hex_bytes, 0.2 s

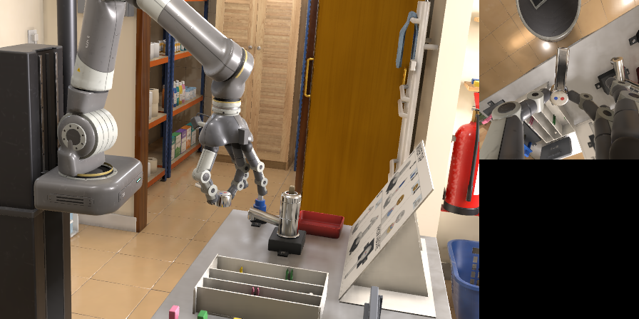R -13 427 1265, 0 100 0, 73 0 69, 31, tips 0 -28 175, 30 94 176, 0 26 177, -30 95 176. Camera 604, 2 27 96, 100 -6 0

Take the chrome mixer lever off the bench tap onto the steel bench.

8027BAA38803804832E53800800800800800800800800800800800800
